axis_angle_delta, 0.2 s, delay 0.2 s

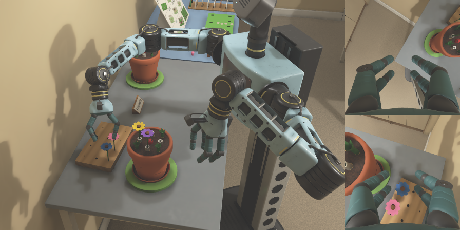R 588 -70 166, 10 57 -82, 98 -17 0, 51, tips 19 -34 131, 19 33 131, -19 34 131, -19 -34 131. L 361 272 330, 26 -1 -96, 0 -100 0, 35, tips 19 26 131, 19 -26 131, -19 -26 131, -19 26 131. Base. Camera 686 914 1038, -27 -73 -63, -94 34 0

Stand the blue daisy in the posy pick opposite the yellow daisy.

right position: -0.1 -0.2 -1.8; rotation: -0.79 -0.12 -0.61 0.5; gripper: 5.4; thumb: 0.0 0.0 0.0; index: 0.0 0.2 0.0; middle: 0.0 0.1 0.0; ring: 0.0 -0.1 0.0
left position: 0.0 0.0 0.0; gripper: 3.6; thumb: 0.0 0.0 0.0; index: 0.0 0.0 0.0; middle: 0.0 0.0 0.0; ring: 0.0 0.0 0.0
base: 0.0 0.0 0.0
